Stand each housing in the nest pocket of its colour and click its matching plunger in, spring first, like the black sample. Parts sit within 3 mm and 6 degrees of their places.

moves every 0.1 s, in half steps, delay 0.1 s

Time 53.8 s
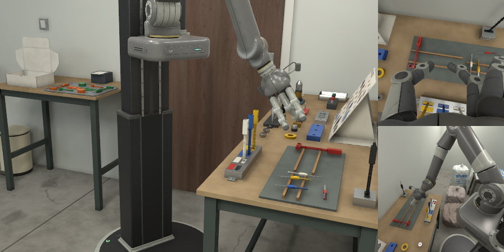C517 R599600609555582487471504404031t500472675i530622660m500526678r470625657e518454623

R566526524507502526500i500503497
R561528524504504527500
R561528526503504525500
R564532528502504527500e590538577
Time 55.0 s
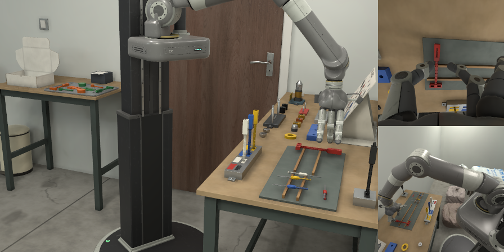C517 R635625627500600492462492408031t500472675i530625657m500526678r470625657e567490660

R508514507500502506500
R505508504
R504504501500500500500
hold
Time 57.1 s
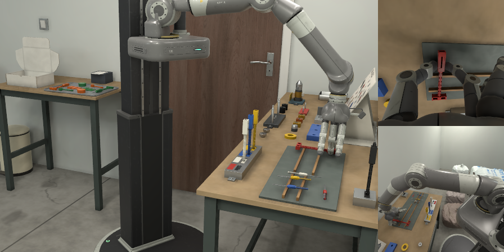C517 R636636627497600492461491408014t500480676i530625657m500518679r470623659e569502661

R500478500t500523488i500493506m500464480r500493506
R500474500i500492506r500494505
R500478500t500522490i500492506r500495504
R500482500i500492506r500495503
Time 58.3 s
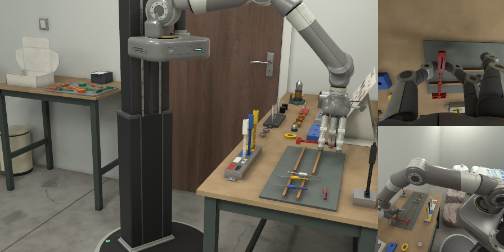C517 R635628626499600491461492408010t500482675i530598675m500516677r470605672e567492660

R471456471499498480500
R460448460497498475500
R446446451497498471500
R437448447496498468500
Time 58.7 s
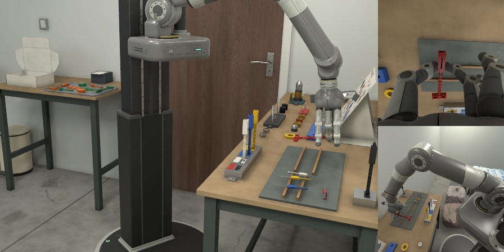C517 R628618619516598490462496408010t500482675i530594676m500516677r470605672e557473652

R432454445496498468500
R432462449495498470500
R433468452494498472500
R429472452493500474500
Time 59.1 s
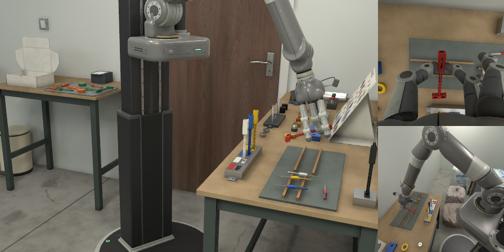C517 R614609608539591486463501407010t500482675i530594676m500516677r470605672e538460635

R423474450492500471500e406480422
R417478450491500468500e410488430
R412482452491500468500e402500428
R405484451491502468500e394512425
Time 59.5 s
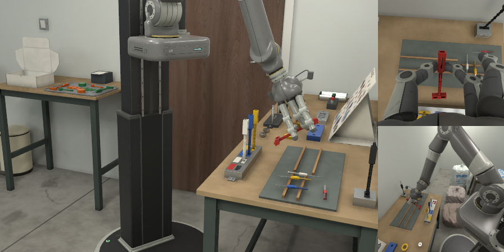C517 R597603597557579480463503407010t500482675i530594676m500516677r470605672e518457620

R403488453489504468500e391524427
R399492456489504468500e390536430
R400496460490504466500e389548434
R397500461488506465500
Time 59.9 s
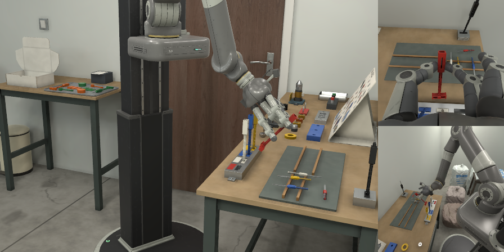C517 R576599587574562472462504408010t500482675i530594676m500516677r470605672e494463605

R396506465488508465500
R401510473489508468500
R417516482490510470500e386588463
R436520487493510475500e403586474
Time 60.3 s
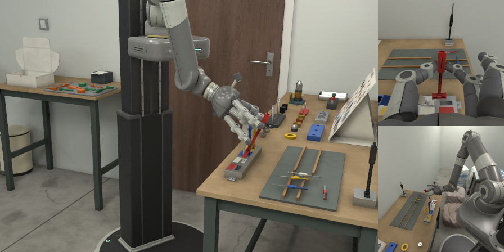C517 R554599580584539462457505410010t500482675i530594676m500516677r470605672e468479595

R457522494495508481500
R475522499497506486500
R487518499497504490500
R496512500498502495500
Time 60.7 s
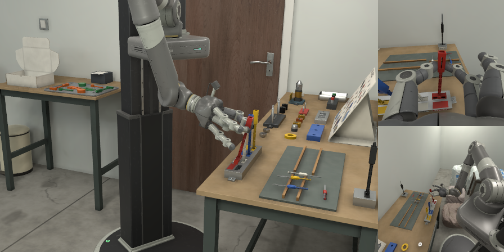C517 R546602578586526456453508412010t500482675i530594676m500516677r470605672e457492593

R498508499499502497500
R500504500
hold
hold
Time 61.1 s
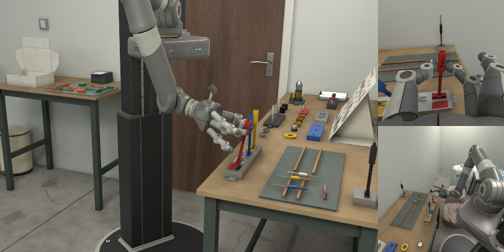C517 R545604578586524455452508413010t500482675i530594676m500516677r470605672e456495592

R500506500501500498500
R502512501499502497500
R500512500
R500508500
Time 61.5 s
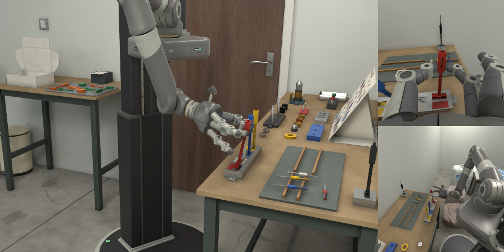C517 R546605578586523455452508413010t500482675i530594676m500516677r470605672e455497592

R503504499
R505502498
R504502495
R500502494498500499500
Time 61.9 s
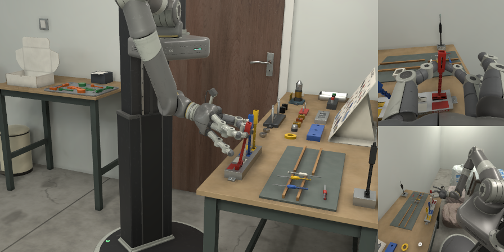C517 R546606578586523454452508413010t500482675i530594676m500516677r470605672e456498592

R491504505490498492500
R482506519483498484500
R477508525479498483500
R479510526479500483500
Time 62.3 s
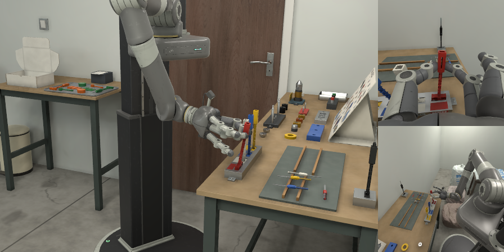C517 R544607580588512454453504412010t500482675i530594676m500516677r470605672e450509592

R488514519487500489500
R494514509e500526500
R499514502
R502512501
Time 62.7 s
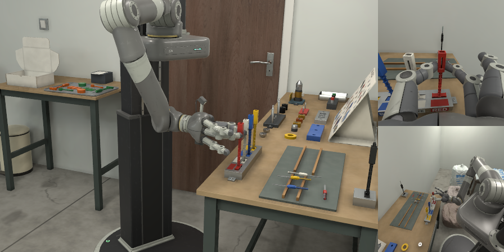C517 R541610583588503453453500412010t500482675i530594676m500516677r470605672e448518592

hold
R500502500
R500502500
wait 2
Rt500511495m500481492
Rt500501500m500499500
Rt500498500m500501500
Rt500498500m500502500
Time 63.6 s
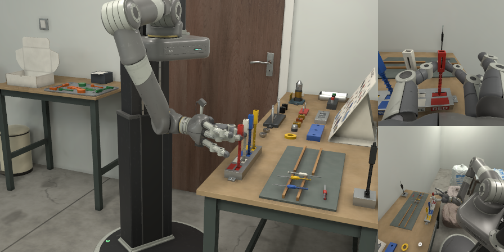C517 R541611583588503453453500412014t500480675i530594676m500518678r470605672e448519592

Rt500497500m500503500
Rt500493500i500509496m500507500r500506496
Rt500492500i500519490m500507500r500510493
Rt500494500i500518490r500510493
Ri500516490r500510492
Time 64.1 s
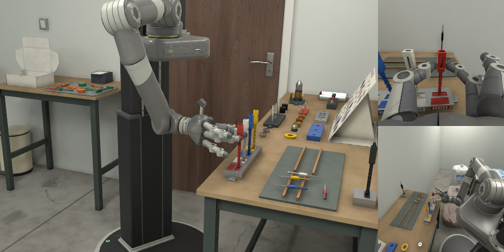C517 R541611583588503453453500412025t500475675i530602672m500523678r470609669e448519592

Ri500513491r500510492
Ri500511492r500509492
hold
Ri500503497r500503497
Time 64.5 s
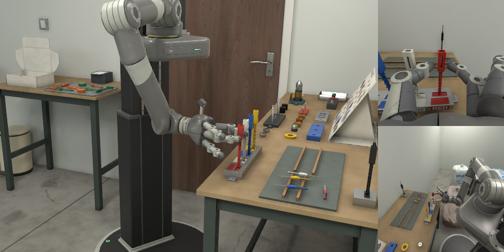C517 R541611583588503453453500412030t500472675i530623659m500526678r470622659e448519592

hold
hold
R496504500495496502500i500504496
R490506503490494504500
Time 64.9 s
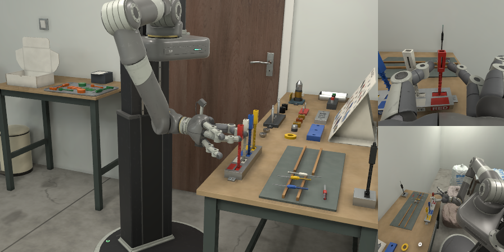C517 R541611583588503454454500411030t500472675i530621660m500526678r470624657e448519592

R488510502485490505500
R486512503482486508500
R482514502478482511500
R481516499474480511500
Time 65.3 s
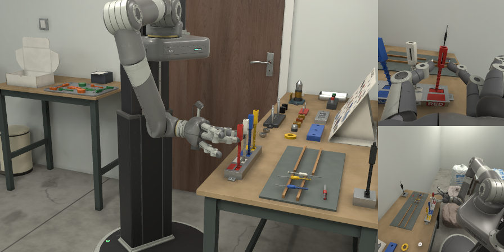C517 R539613584592502461462486409030t500472675i530622660m500526678r470624657e450518592

R484516498471480512500
R484516496473480513500
R487514495473478513500
R488512493473478513500
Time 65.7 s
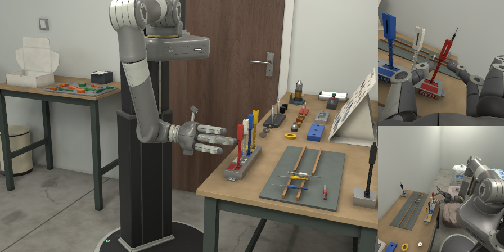C517 R535617584597505476479464409031t500472675i530622660m500526678r470624657e456516590

R491512490473478513500
R494512489473478513500
R498510488473480513500
R499508487473480513500e545488494
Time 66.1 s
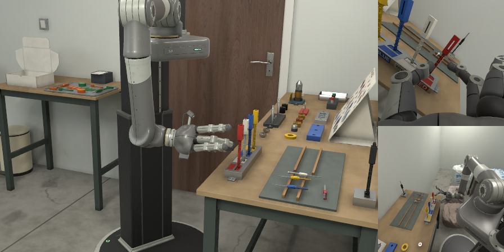C517 R533619582599510489496447415031t500472675i530622660m500526678r470624657e461514589

R501508486473478513500
R504508484473478513500
R507508483473478513500
R507506481473478513500
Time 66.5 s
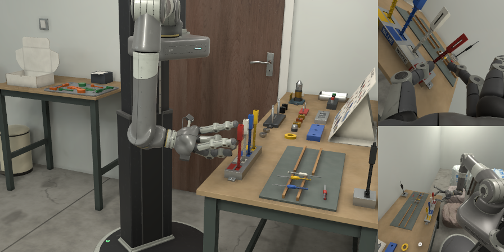C517 R533622579598520504517429432031t500472675i530622660m500526678r470624657e473510588

R512504481474478511500
R515502478474478511500
R516504476475478514500
R520502478475478514500
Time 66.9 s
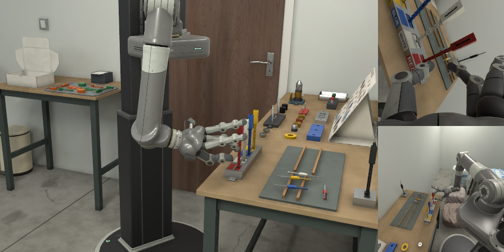C517 R536623575594530516534419452031t500472675i530622660m500526678r470624657e483507589

R522502478473476513500
R525500475473476513500
R527500474475478514500
R529500475475478514500t500503500i500503497m500496500
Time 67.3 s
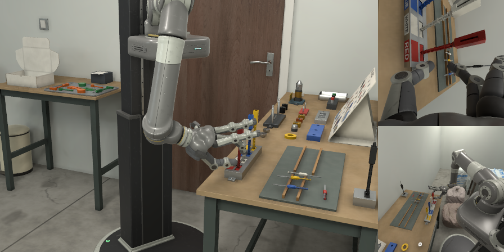C517 R540624571588542524547416473031t500472675i530622660m500526678r470624657e492504590

R532500474475476514500t500504500
R532500474475476514500m500496500
R536498474477476515500t500504500m500497500
R538498474477476515500t500502500i500503497m500496499
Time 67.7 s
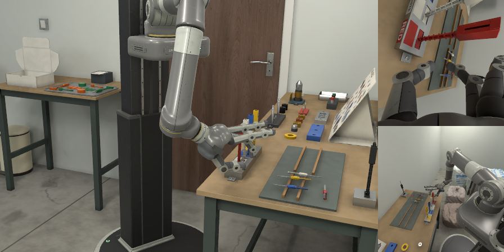C517 R547624564576557531559420502023t500475675i530621660m500522678r470624657e507500594

R540498475477476515500t500509497i500500499m500485495r500495504
R540498475477474515500t500501500i500503497m500497499r500501500
R541496473477474515500t500507498i500502498m500490497r500496504
R543498474477476515500t500497502i500506494m500508503r500503498
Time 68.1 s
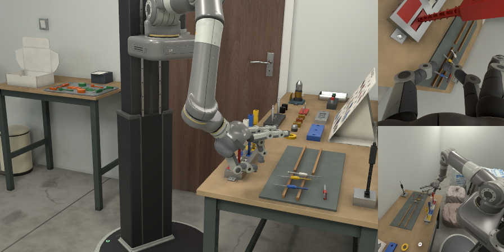C517 R556624558563570533565429527010t500480674i530618662m500513675r470623658e518500599

R544498477477476515500m500507503
R541498478479474515500
R541498478479474515500
R542500480479474515500
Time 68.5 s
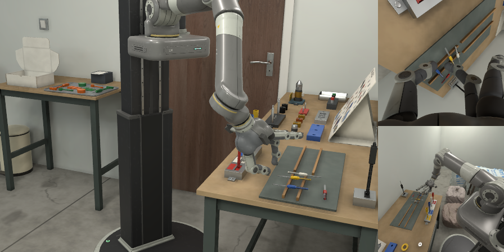C517 R565624553548582532564443551018t500478676i530619662m500519678r470624657e529501604

R540500481478474517500
R537500483480474518500
R536502486481474516500
R530506488481474516500
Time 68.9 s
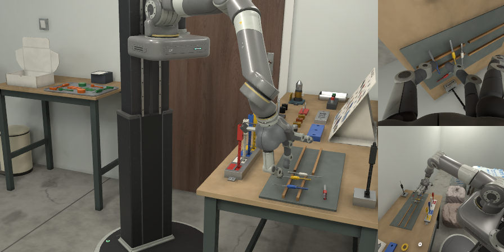C517 R572624549533590527559458569019t500478676i530619662m500520678r470625657e536504609

R528504490480474518500
R525506493482476519500
R519508497484478517500
R512506498486480514500
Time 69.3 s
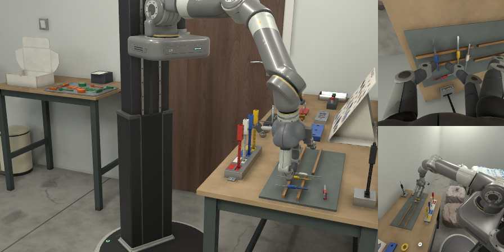C517 R579626547514597518546477586019t500478676i530619662m500520678r470625657e545510616

R504506500489484511500
R503504499492488510500
R502504501493492506500
R500504500496496505500
